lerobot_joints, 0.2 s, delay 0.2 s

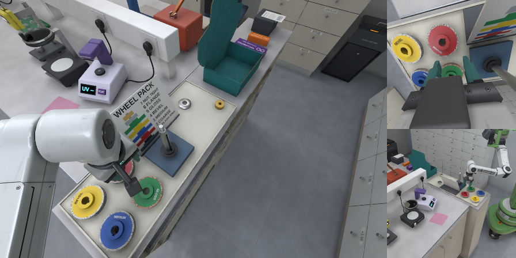R joints -107 65 80 99 -60 -97 -48, 608 405 93, 7 12 -99, 88 -47 0, 55. Torso joints 535. Base. Head 8 60. Camera 508 205 519, 49 7 -87, 14 -99 0
{"j1.pos": -106.7, "j2.pos": 65.2, "j3.pos": 80.3, "j4.pos": 98.7, "j5.pos": -60.5, "j6.pos": -96.9, "j7.pos": -48.2, "grip.pos": 58, "t1.pos": 535.1, "forward.pos": 0.0, "left.pos": 0.0, "turn_left.pos": 0.0, "pan.pos": 8.0, "tilt.pos": 60.0}

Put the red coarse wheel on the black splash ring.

{"j1.pos": -99.3, "j2.pos": 65.4, "j3.pos": 73.7, "j4.pos": 78.5, "j5.pos": -62.1, "j6.pos": -99.8, "j7.pos": -56.3, "grip.pos": 58, "t1.pos": 535.1, "forward.pos": 0.1, "left.pos": -0.4, "turn_left.pos": 0.0, "pan.pos": 8.0, "tilt.pos": 60.0}
